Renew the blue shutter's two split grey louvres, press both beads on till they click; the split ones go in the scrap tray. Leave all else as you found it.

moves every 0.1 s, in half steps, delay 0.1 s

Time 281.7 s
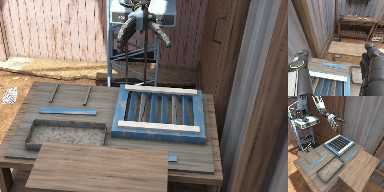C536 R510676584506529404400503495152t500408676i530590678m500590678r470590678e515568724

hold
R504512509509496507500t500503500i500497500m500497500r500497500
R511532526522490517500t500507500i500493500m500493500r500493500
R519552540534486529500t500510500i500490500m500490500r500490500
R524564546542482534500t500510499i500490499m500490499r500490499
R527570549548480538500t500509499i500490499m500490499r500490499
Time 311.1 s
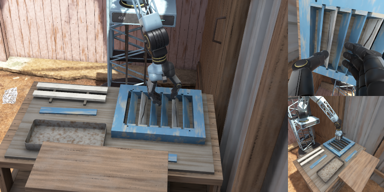C536 R540749599519598495402519496041t500467676i530531678m500531678r470531678e482600675

R551532487509516505500e553530467
R520534496e526522478
R500522500500502500500e504512490
hold
hold
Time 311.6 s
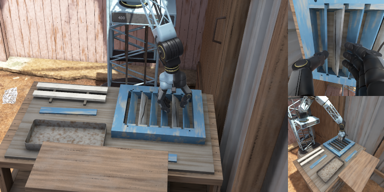C536 R549756597516599499402516507041t500467676i530531678m500531678r470531678e493608667

hold
Rt500509500i500503500m500503500r500504500
R500500500t500523496
Rt500523496m500503500r500503500
Rt500523495
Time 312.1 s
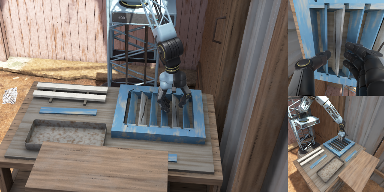C536 R549756597516599499401516507032t500478675i530534678m500533678r470534678e493608667

Rt500517495
hold
hold
hold
hold
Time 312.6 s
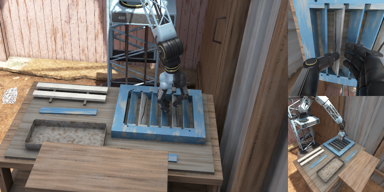C536 R549756597516599499401516507013t500498670i530534678m500534678r470534678e493608667

R503514501
R506530504
R510534502
R511528500
R513522499
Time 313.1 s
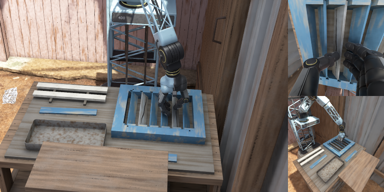C536 R550762597516599499401516507012t500499670i530534678m500534678r470534678e495610665

R513520501
R515516500
R514514498
hold
R502502499
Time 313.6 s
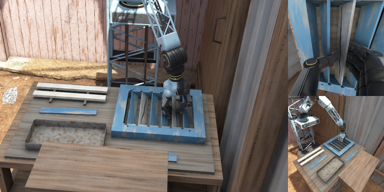C536 R554766597516599499401516507012t500499669i530534678m500534678r470534678e498614662

Rt500499501
Rt500500501
Rt500505497i500495500m500495500r500496500
R500500500t500507495i500497501m500497501r500497501
Rt500506496i500497501m500497501r500497501
Rt500503498i500496501m500496501r500497501
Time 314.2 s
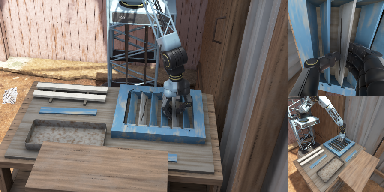C536 R554766597516599499401516507006t500502668i530532679m500532679r470532678e498614662

Rr500496501
Rt500500501m500495500
Rt500499502i500495501m500494500r500496501
Ri500495500r500494499
Rt500498502r500495499
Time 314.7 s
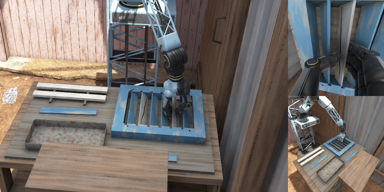C536 R554766597516599499401516507002t500504667i530529681m500529680r470529680e498614662

Ri500497499r500496499
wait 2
R498502501
R496502502
R494500500
R492496501
R489492500
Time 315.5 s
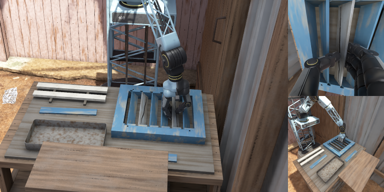C536 R553766597516599499402516507002t500501669i530528680m500527680r470527680e498614662

R487488501
R486486502
R484486502
R482484503
R481480501e480488510
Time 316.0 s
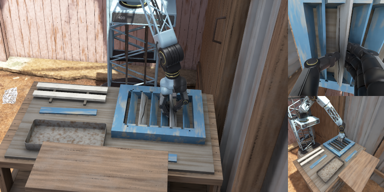C536 R550763597516599499402516507003t500500670i530527680m500527680r470527680e496611664

R477478501t500506495e479488511
R477478501t500508493e481486512
R487486501t500509492e490492508
Rt500510492
Rt500509494
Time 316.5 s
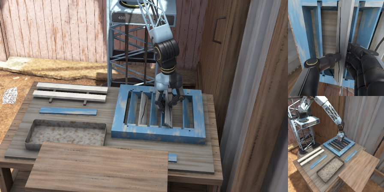C536 R545758598516599499402516507000t500504666i530528680m500527680r470527680e491608667

Rt500507497
R496498500
R489480500
R478460500499502498500
R461446495495508493500t500498502
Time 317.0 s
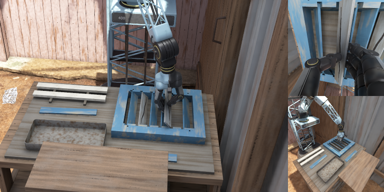C536 R544757598516599499402516507000t500505665i530528680m500528681r470528680e491607668

R442446485491516489500t500497502
R419452471484530478500t500496502e430464546
R400460463481540471500t500499500e423468549
R397466460479542470500t500502498e419478545
R404468462479540470500t500506495e413490541
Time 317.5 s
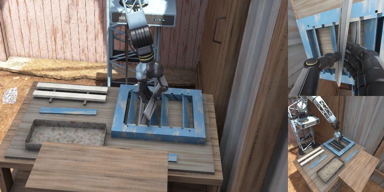C536 R525743591530594482410534527002t500501668i530528680m500527680r470527680e477598679

R407472463481540471500e409500538
R394476458485542474500e412508532
R385484452490546476500e426514524
R379492448498546479500e444518512
R379500448504546483500e463520500
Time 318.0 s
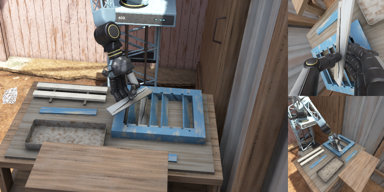C536 R498737579538582457436557552000t500504665i530528680m500527680r470527680e456597688

R380506446506546489500e486516488
R385512448510544494500
R398520452514542498500
R407526454517540504500
R413528458518538508500
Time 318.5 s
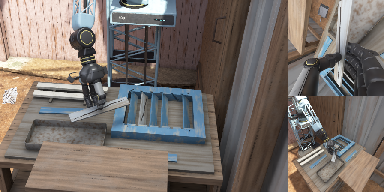C536 R467740565526584452467555577000t500504665i530528680m500527680r470527680e456602683

R417530461519538509500
R419530460519538509500
R418528458521536509500
R419528460521536509500
R432526466517530510500
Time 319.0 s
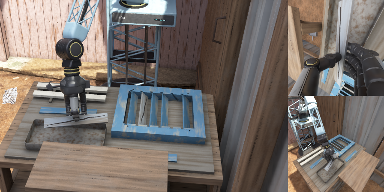C536 R444748555507592462493538592000t500504665i530528680m500527680r470527680e474612667

R450520473512524508500
R472510486507514506500
hold
hold
hold
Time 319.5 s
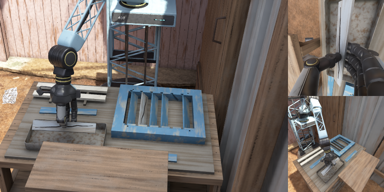C536 R435751550499595469505531595000t500504665i530528680m500527680r470527680e481624658

R500518500
R500536500
R500546500
R501542502e485520491
R501540502
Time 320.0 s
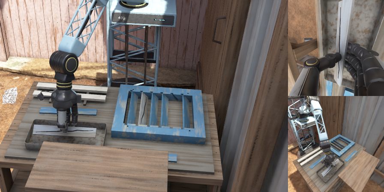C536 R435759550498595469505531595000t500504665i530528680m500527680r470527680e481627656

R498534501
R501522502
hold
R500498500
hold
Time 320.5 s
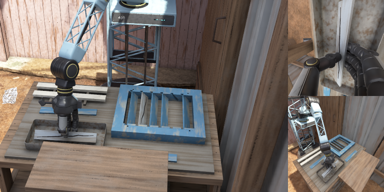C536 R435764550498595469505531595000t500504665i530528680m500527680r470527680e479631654

hold
R500504500
R500508500
R500512500
R500500500t500501501
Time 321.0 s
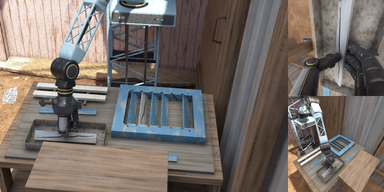C536 R435765550498595469505531595000t500504665i530527680m500527680r470527680e479631654

Rt500503501
Rt500505500m500498500
hold
Rt500505499
Rt500504500
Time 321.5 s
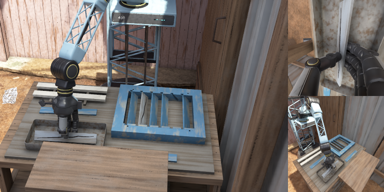C536 R435765550498595469505531595000t500504667i530528680m500527681r470528680e479631654

Rt500502500m500498500
Rt500501500i500499500m500499500r500499500
Rt500499499i500500499m500500499r500500499
Ri500501500m500501500r500501500
Rt500499500
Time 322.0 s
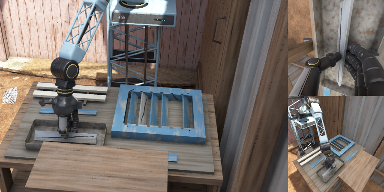C536 R435765550498595469505531595001t500504668i530529680m500528681r470529680e479631654

Rt500498500i500501500m500502500r500501500
Rt500496501i500504500m500504500r500504500
Rt500485504i500506499m500506499r500506499
Rt500472506i500506498m500505498r500506498
Rt500475506i500504498m500503498
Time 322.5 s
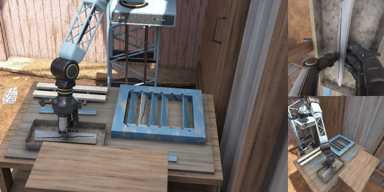C536 R435765550498595469505531595012t500496670i530532680m500531680r470532679e479631654

Rt500483504i500502498m500501498r500502498
Rt500492503i500500499
Rt500496502i500499500m500498500r500500499
Ri500498500m500497500r500498500
Ri500498501r500497501
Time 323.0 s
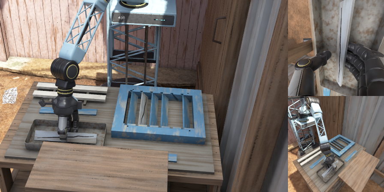C536 R435765550498595469505531595035t500474676i530534678m500532678r470534677e479631654

Ri500498500m500498500r500496501
Ri500498500r500496501
Ri500497500
Ri500497500r500497500
Ri500497500
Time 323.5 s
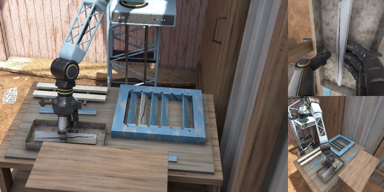C536 R435765550498595469505531595033t500474676i530531678m500530678r470529678e479631654

Ri500497500m500499500r500498500
Ri500497500m500498500
Ri500497500m500497500
Rm500497500r500499500
R499500503m500497500r500498500
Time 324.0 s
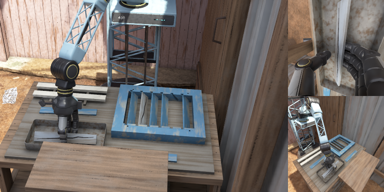C536 R435765550498595469505531595031t500474676i530527678m500528678r470527678e479631654

R501498513m500497500r500497500
R501494523
R502486532
R502476530i500499500
R501456517
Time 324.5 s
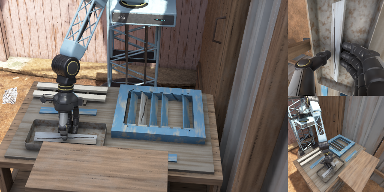C536 R435764555498595469505531595028t500474676i530526678m500525678r470525678e478627656

R499440509
R495434515498500501500
R489438537496498500500
R480444571491498499500
R472452598490498498500
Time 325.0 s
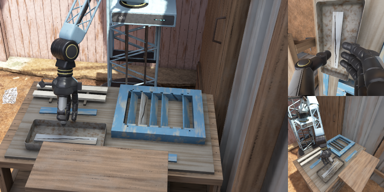C536 R434748562498594466504534594027t500474676i530525678m500524678r470524678e479615664

R470472614499498498500
R467498613513498499500
R470530606532496500500e506498500
R471550597545498499500
R475558580545498499500
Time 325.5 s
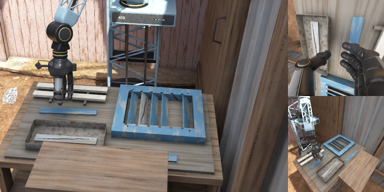C536 R426747590499597476502524597027t500474676i530525678m500524678r470524678e473600677

R480554562534498499500
R489546535522500500500
R495538513
R502524499
R502510499
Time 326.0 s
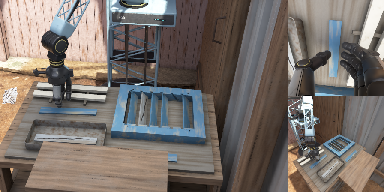C536 R422759602500600496502504600027t500474676i530525678m500524678r470524678e475610668

R500500500
hold
R500502500
R502514499
R503526497
R505534496
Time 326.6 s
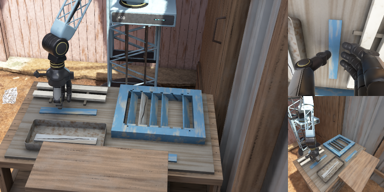C536 R423762602500600497502503600027t500474676i530525678m500524678r470524678e475611667

R505532496
R504520498
R500506500
hold
hold
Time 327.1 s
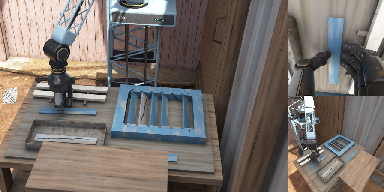C536 R423767601500600496502504600027t500474676i530525678m500524678r470524678e474615665

hold
R500502500
R500506500
R500510500
R500510500
R500498500t500499500
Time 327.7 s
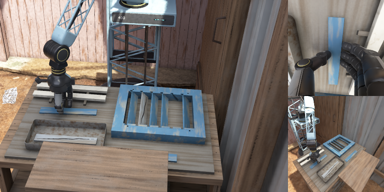C536 R423768601500600496502504600027t500474676i530525678m500524678r470524678e474615664

R501498502
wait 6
Rt500499501
R500500500
hold
hold
R500500500t500502500i500499500m500499500r500498500
Rt500506500i500496500m500496500r500495500
Rr500495500
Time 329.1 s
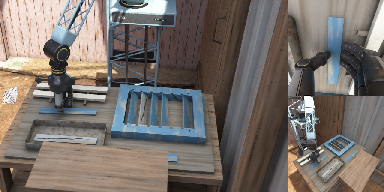C536 R423768601500600496502504600028t500473676i530525678m500524678r470524678e474615664

Rt500506500i500496500m500496500r500495500
Rt500506499i500496500m500496500r500500499
Rt500506499i500496500m500496500
Rt500506500i500496500m500496500r500501500
Rt500501500i500495500m500495500
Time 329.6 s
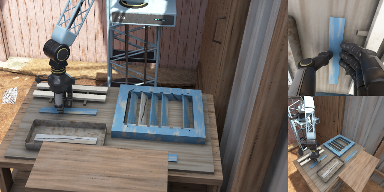C536 R423767601500600496502504600016t500480676i530520678m500519678r470521678e474615665

Ri500495500m500494500r500501501
Rt500507497i500497499m500497499r500498499
Rt500520492i500492496m500491496r500491497
Rt500530485i500486494m500486494r500486495
Rt500533483i500483493m500483493r500486495
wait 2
R500488500
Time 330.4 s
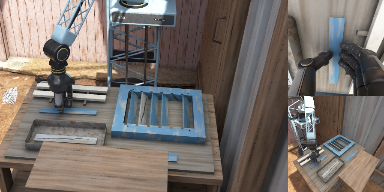C536 R423767601500600496502504600016t500480677i530519678m500519678r470519677e474615665

R502470499
R508446499501496502500
R523432497504492500500
R558438493512480502500
R592454488518468506500
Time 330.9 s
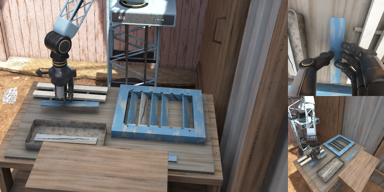C536 R426756601500600498498502600016t500484675i530523679m500523680r470505672e478609668

R619466483522460506500
R625468483524456505500
R626472485526454506500e584504493
R630478485525456509500e584510493
R634486483524456510500
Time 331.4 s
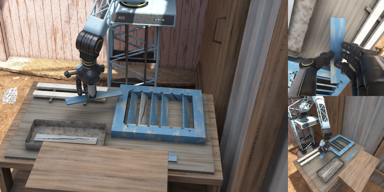C536 R457747598491598516461481590016t500484675i530523680m500523680r470505672e500607668

R633492486522454512500
R632496484521454515500
R633500486520456518500
R633502486518456518500
R634500488517456519500
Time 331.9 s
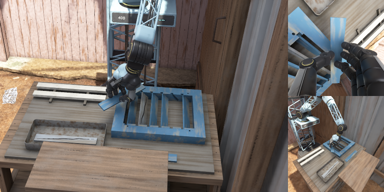C536 R492745594469591527434459563016t500484675i530523680m500523680r470505672e525612667

R632500489515456520500e598534511
R632500489511454521500e598534518
R632500489510454524500e601538523
R632502490508456525500
R622502491507460523500
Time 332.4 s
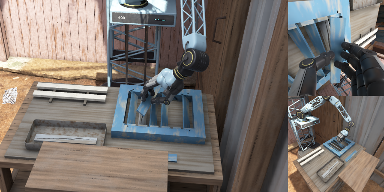C536 R526745591443580518425440527016t500484675i530523680m500523680r470505672e551621671

R604504494508464518500
R569518495505472513500
R533534497503482507500
R504540500502492504500
R492532501
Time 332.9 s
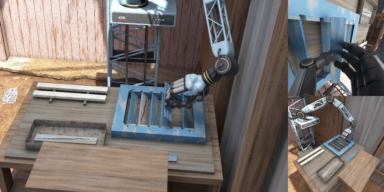C536 R546750589430571506429430505016t500484675i530523680m500523680r470505672e569632676

R492518501
hold
hold
hold
R500502500
R504506500499502503500
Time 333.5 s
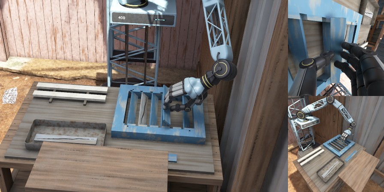C536 R545753589430571505429429505016t500484675i530523680m500523680r470505672e570634675

R507508501
R507510501500502504500
R504508500
R506510500
R507508501499502503500
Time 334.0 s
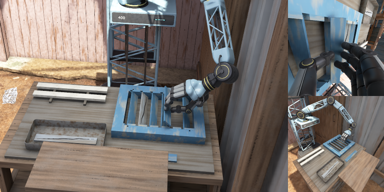C536 R546755590428569506431428506016t500484675i530523680m500523680r470505672e572638674

R505508502
R506510500501500502500
R504510498
R504510498
R506508500
